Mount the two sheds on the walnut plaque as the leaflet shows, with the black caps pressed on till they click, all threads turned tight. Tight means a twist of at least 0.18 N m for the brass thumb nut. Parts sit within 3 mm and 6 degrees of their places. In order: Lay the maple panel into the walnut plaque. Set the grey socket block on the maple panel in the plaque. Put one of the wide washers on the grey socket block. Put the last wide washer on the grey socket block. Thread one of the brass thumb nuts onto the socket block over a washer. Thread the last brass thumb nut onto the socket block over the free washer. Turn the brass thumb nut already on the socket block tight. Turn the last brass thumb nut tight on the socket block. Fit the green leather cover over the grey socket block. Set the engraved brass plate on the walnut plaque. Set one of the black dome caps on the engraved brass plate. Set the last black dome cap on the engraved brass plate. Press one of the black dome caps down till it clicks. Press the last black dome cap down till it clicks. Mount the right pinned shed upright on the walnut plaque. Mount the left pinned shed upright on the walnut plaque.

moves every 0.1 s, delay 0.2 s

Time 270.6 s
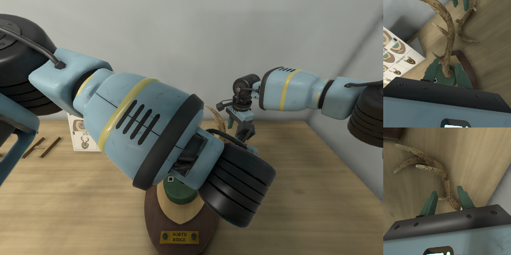C542 R545609362499600500463500593048e585537299 L510582307499575566566550444040e441518298 E500542

R500520500
R500524500
R500525500501501499500
R500524500
R500521499500500500500
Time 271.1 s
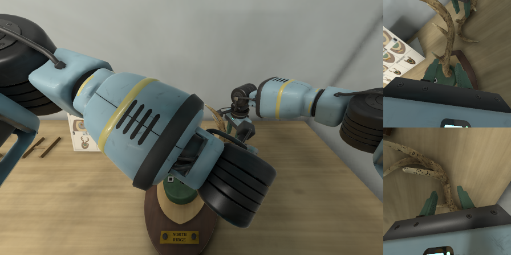C542 R545620362500600500463500593048e584543300 L510582307499575566566550444040e441518298 E500542

R500516500
R500511500
R500507500
R500505500
hold
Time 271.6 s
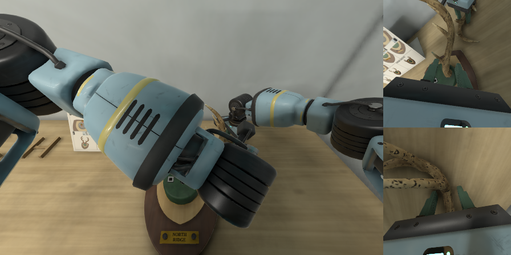C542 R545628362500600500463500593048e583547301 L510582307499575566566550444040e441518298 E500542

hold
hold
R500500500500500500460 L500500500500500500504
R500500500500500500460
R500500500500500500460
hold
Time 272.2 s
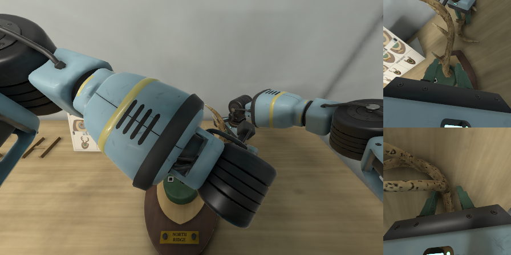C542 R545628362500600500463500593033e583548301 L510582307499575566566550444044e441518298 E500542

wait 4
R500499500
R500498500
R500493500
R500486500
R501479499e503485499 L498499501
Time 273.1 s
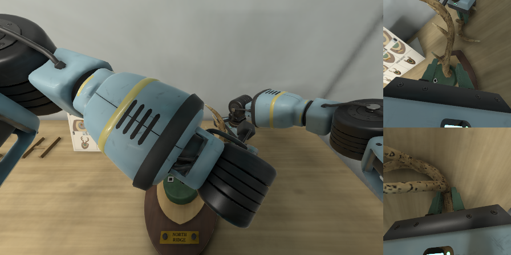C542 R545627362500600500463500593022e583547300 L510582307499575566566550444044e441518298 E500542

R501473498499501501500e505482498 L496499503
R502470494498503503500 L491497509499499499500e488497499
R503470489496505506500 L484494516498498498500
R505471484494507509500 L476490524497497498500
R507474480492509511500 L470488531497497498500
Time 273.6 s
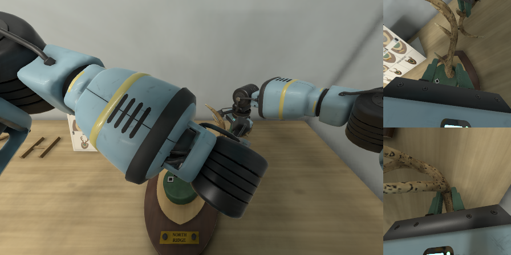C542 R546614359495600498467501594022e589539298 L506581310499576565568548444044e436516298 E500542

R508476478491511513500 L466486536497496497500
R507476477490511513500 L463486538496496497500
R506475477490512513500 L463486538496496497500e457501490
R505475480489512514500 L463486537496496497500e463501489
R504474481488512514500 L464485537496496497500e467502489
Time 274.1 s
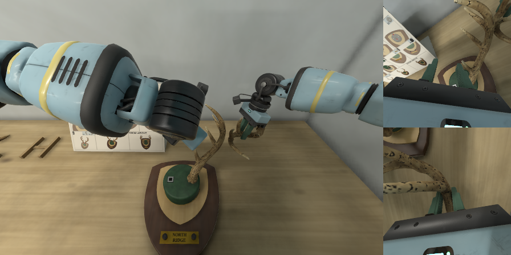C542 R549600348471595486485510598022e604536290 L488574329499581559573541446044e412518295 E500542

R502474483488512514500 L465484538496496497500
R500473485488512514500 L465481538496495496500
R500474486487512514500 L466480537495494495500
R499473488487511513500 L469477536494493495500
R498472489486511513500 L470475535494492494500
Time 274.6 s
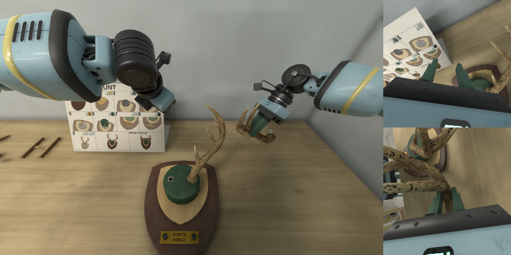C542 R550585339441577476503533594022e614538283 L468563352500586551582529450044e398520290 E500542

R497472491486511513500e510500491 L473472534494491493500
R497472492486510513500e509500491 L476468533493490491500e510492502
R496472493486510513500e508502493 L483464528492490490500
R496473494485510513500 L490459524492489489500
R496474494485509512500 L498459518491488488500
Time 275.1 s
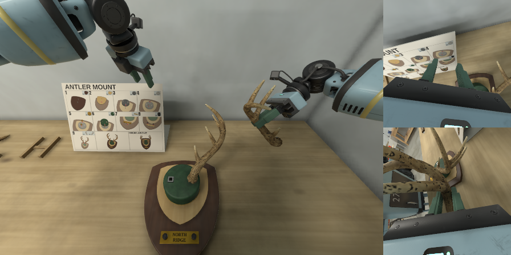C542 R549572334422556472510555583022e620538278 L456548367506591540591512461044e401517291 E500542

R496472496485508512500 L506455511492487487500
R495473497485508512500 L514455503493486486500
R494472497484508513500 L524457495494486486500
R493472498484508513500 L531461488494488487500
R493471499484507513500 L536466481495490488500
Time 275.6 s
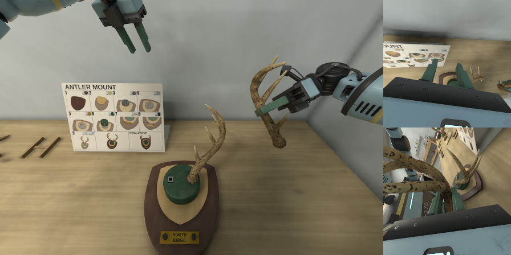C542 R546557332408528474506578562022e624541274 L461525371520593529597484484044e421509293 E500542

R493472501483506512500e504500496 L539470477497491490500e512483493
R491472502483506512500e502500497 L540474474497492491500e507485491
R490471504483506513500e502502498 L541477471498493492500
R490473505483505513500e501504499 L543482469498494493500
R489472507483504513500e499502501 L543484468499495494500
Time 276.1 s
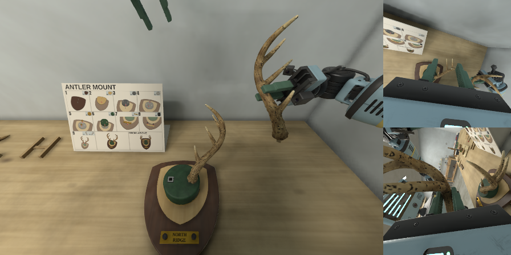C542 R541541333402495483490594532022e625542272 L484509357534590527593464503044e428501289 E500542

R488472509483504513500 L543485468499496494500
R486473511483504513500 L543486467499496494500
R484473513483503513500 L543486467499496494500
R484473514483502513500 L542487468499496495500
R485476514485502512500 L539492473499497495500
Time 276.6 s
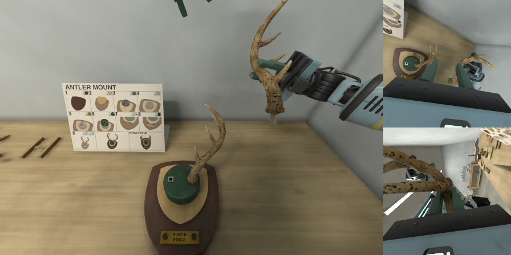C542 R534527338405470493470595506022e624544275 L505502341540587529589456510044e432496286 E500542

R487480512487502510500 L536497478499497496500e515494494
R491486509491502507500 L529506488499498497500e512498497
R495491505494501504500 L523513495499499498500
R498495503 L517518502
L511518506
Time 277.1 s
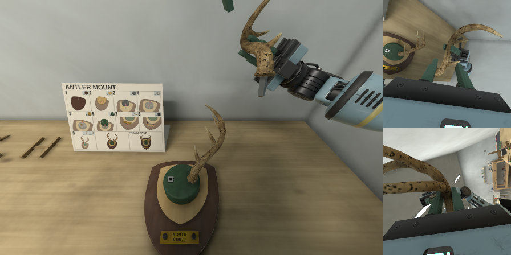C542 R529518344411455504455588487022e621546278 L523502332544585529586451515044e440494284 E500542

L507515505
L504508503
hold
L500501500
hold
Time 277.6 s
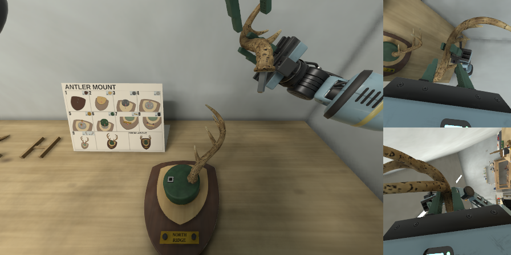C542 R528518344411455504455588487022e620546278 L527508333544585529586451515044e441497286 E500542

hold
hold
L501503501501500500500
L503507501
L506513502502500500500
L508516504
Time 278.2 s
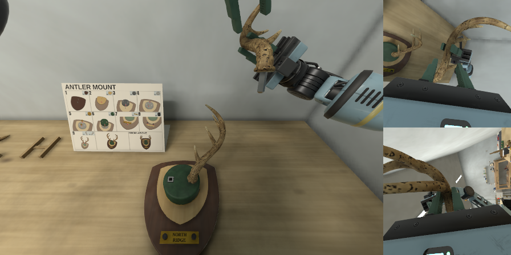C542 R529518344411455504455588487022e620546278 L527509334544585530586450515044e441498287 E500542

L508518505502501500500
L509518505
L508516505501500500500
L507512504e503502501
L505508503
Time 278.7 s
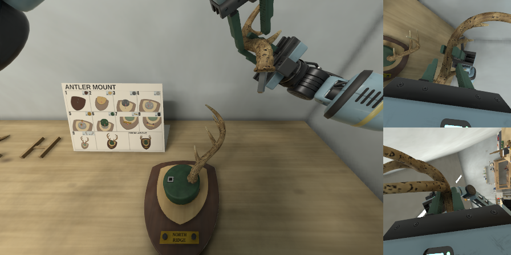C542 R529518344411455504455588487022e620546278 L531518336544584532586450513044e441502290 E500542

L503504502
L501503501
hold
R499499500
hold
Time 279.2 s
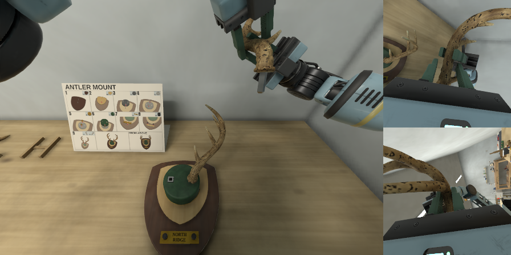C542 R529518344411455504455588487022e620546278 L533522337544584532586450513044e442502290 E500542

hold
hold
L500500500500500500460
L500500500500500500460
L500500500500500500460
L500500500500500500471
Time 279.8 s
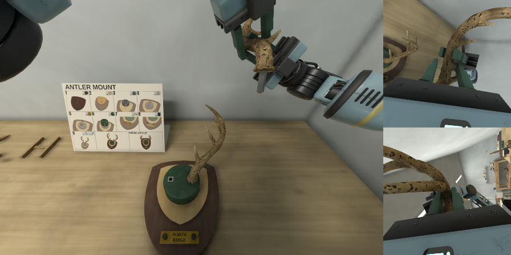C542 R528518344411455504455588487022e620546278 L533522337544584532586450513029e442502290 E500542

hold
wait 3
R500500500500500501526
hold
hold
hold
